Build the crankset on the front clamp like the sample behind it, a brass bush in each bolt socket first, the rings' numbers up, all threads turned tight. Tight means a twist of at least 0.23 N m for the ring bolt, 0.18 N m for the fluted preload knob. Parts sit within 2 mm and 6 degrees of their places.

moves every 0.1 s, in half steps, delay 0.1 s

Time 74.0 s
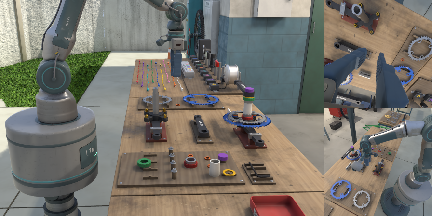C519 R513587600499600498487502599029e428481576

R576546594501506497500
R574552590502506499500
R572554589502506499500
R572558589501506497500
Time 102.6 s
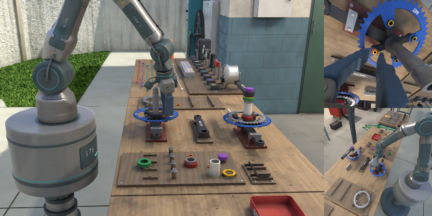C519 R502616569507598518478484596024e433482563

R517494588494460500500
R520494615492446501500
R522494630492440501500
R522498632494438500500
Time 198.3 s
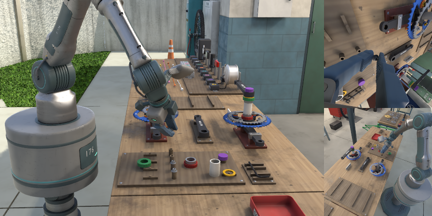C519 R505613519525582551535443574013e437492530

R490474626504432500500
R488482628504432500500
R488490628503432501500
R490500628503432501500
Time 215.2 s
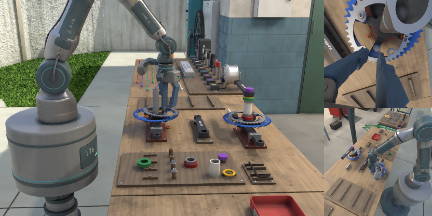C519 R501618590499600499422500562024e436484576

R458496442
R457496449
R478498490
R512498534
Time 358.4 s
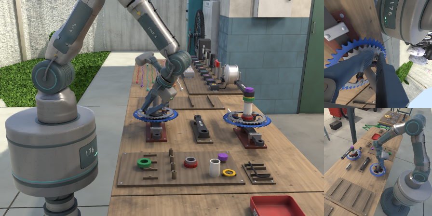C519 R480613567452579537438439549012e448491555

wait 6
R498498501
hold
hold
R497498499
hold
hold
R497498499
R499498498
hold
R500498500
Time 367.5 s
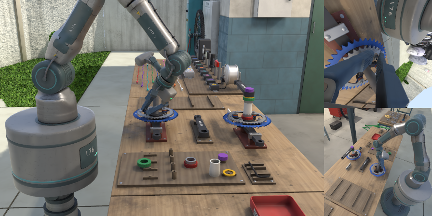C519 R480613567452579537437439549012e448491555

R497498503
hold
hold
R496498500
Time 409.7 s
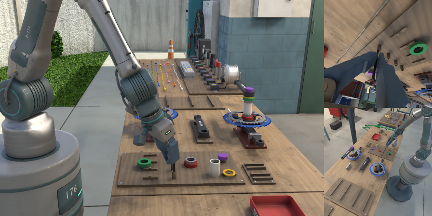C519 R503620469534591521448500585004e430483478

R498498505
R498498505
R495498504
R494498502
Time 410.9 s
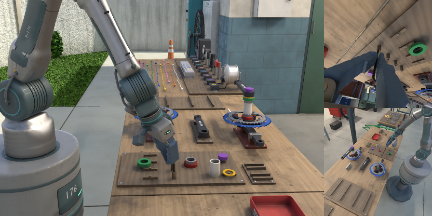C519 R503620469534591521448500585004e430483478

R498498501
R498498501
hold
hold
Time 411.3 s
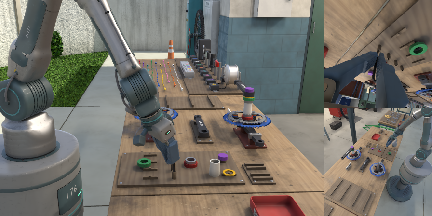C519 R503620469535591521448500585004e430483478

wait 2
R500494500
R501488502
R505486507
R509490511
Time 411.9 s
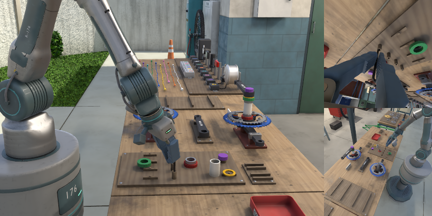C519 R504619469535591521448500585004e429483478

R512494512
R508496510
R504496505
R501496502
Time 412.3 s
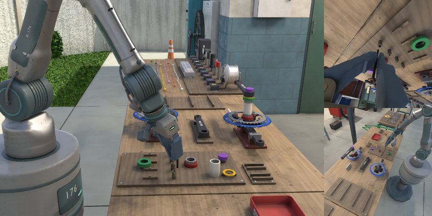C519 R506618471534592521448500585004e430483480

hold
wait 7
R495500498
R492500497
R490500498
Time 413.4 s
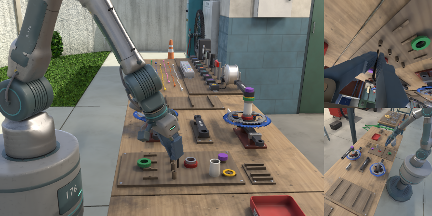C519 R506618471535591521448500585004e430483479

R488500498
R488502496
R490502496
R493502499
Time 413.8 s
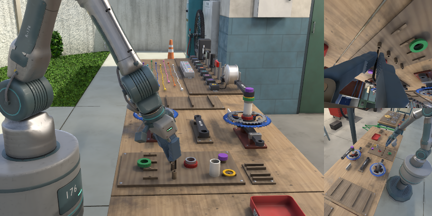C519 R504618470535591521448500585004e429483479

R496504500
R498504501
R498504501
R498502501
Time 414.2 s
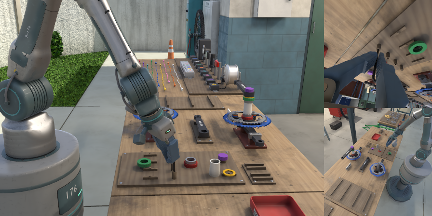C519 R503620470535591521448500585004e430483479

R498502501
R497504499
R498498501
hold
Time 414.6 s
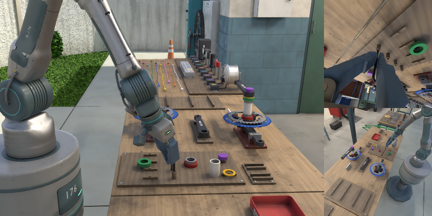C519 R503621470535591521448500585004e430483478

hold
hold
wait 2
R497496499
R497494499
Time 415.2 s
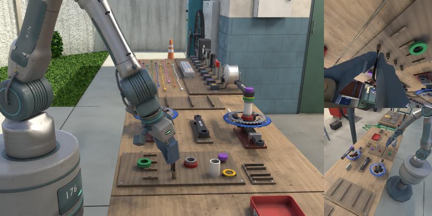C519 R503620470535591521448500585004e430483478

R497492499
R498494501
R501498502
hold
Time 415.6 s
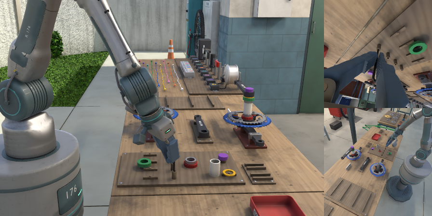C519 R503619470535591521448500585004e429483479

R499500503
R498502501
R498502501
R498502501
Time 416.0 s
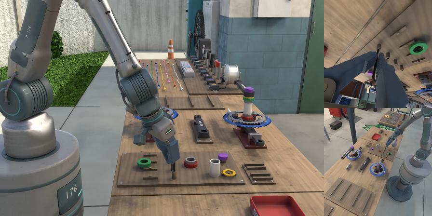C519 R503620470534591521448500585004e430483478

R498502501
R498502501
R498502501
hold
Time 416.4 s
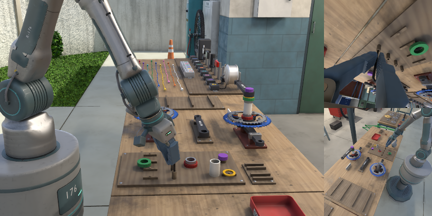C519 R504621470535591521448500585004e431483478

hold
R498498501
R498504501
R498510501
R498516501
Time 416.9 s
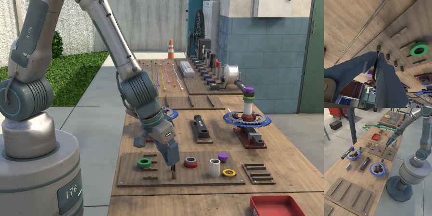C519 R503622470535591521448500585004e431484478

R498518501
R498516501
R498510501498500501518
hold
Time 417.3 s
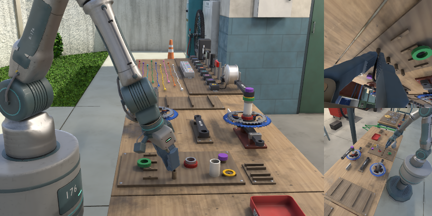C519 R504625470534591521448500585004e434485476

R498498501500500500500
hold
hold
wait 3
R493500505500480500508
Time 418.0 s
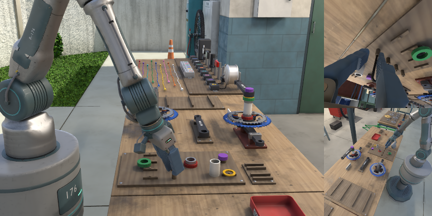C519 R503626470534592521448500585024e435486476

R488500507500458500500
R486498504500428500500
R487498499500404500500
R491498493496392502500
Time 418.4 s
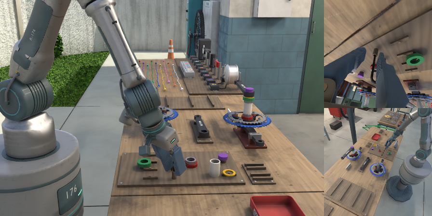C519 R502626471527592530425500566032e437487474

R496494491489392505500
R497490493479396502500
R500488494473402498500
R499484498468416492500
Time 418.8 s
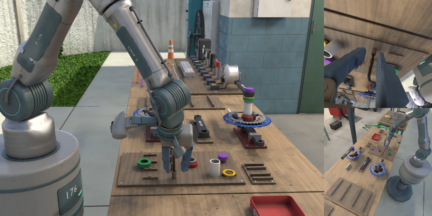C519 R501625469498594534400500493032e445492472

R499482503463432485500
R498482510464454482500
R499484513471474482488
R505490511484488487500
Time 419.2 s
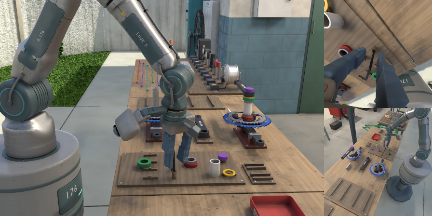C519 R501622469494600508417500445032e442488481

R506496508
R506500504
R503498503500502500480
hold
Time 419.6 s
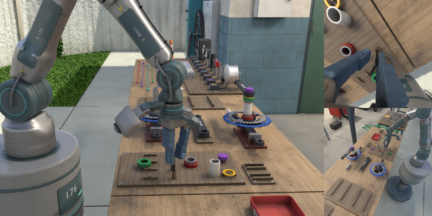C519 R502621471500600500420500440020e439486485

hold
hold
hold
hold
R498490501
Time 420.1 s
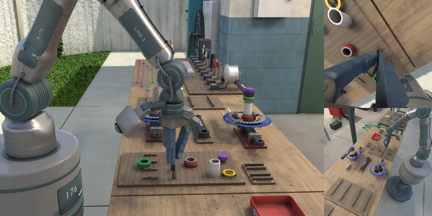C519 R503621471500600500420500440004e439486485

R498482501
R498468501
R497458499
R497456499
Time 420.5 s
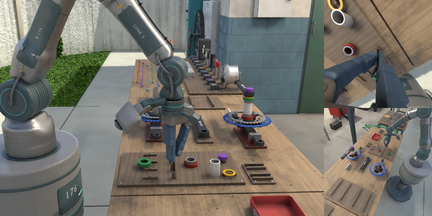C519 R503619471500600500420500441004e437485485

R497460503500502500500
R495470524500512500500
R491476551500528500500
R482474588501546502500
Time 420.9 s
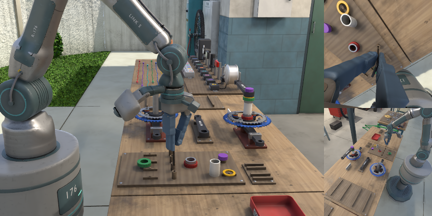C519 R503611472500600500419500442004e432483487

R478466613503560501500
R475462627504568500500
R473460628504570500500
R476460629504570500500
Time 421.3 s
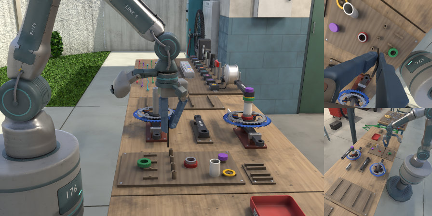C519 R499604494500600500402500481004e425480495

R476460629506570500500
R476460629506570500500
R473462628506572500500
R475462627506572498500
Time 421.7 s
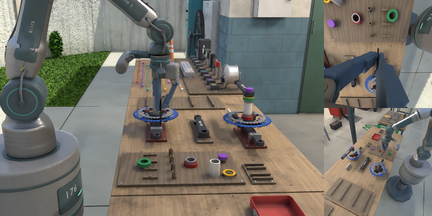C519 R495596522501600501405500532004e418478501

R475460627504570498500
R475460627504570498500
R476462629506570498500
R475464627506570498500
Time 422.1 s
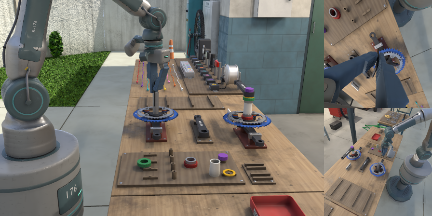C519 R490588548503600500434502576004e415478507

R474474626504570498500
R478508618504566498500
R481544601504556498500
R486570566504536498500
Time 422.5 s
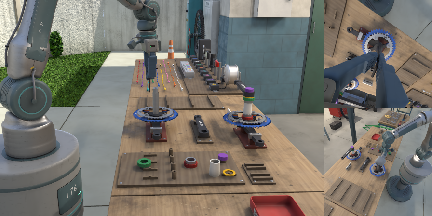C519 R486584572505600499474502597004e418481517

R492574532502518499500
R495560509502506499500
R498540501
R499518498
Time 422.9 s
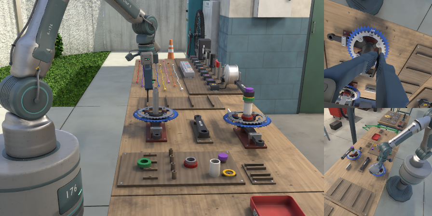C519 R484598584505600498497502600004e424485526

hold
R497498499
R497498499
hold
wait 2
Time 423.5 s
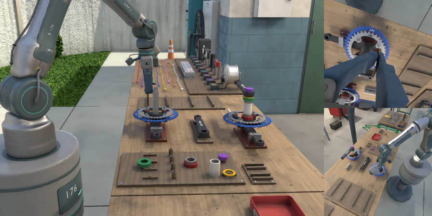C519 R484602584505600499497501600004e425485527

R498496496
hold
hold
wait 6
R490502498500506500500
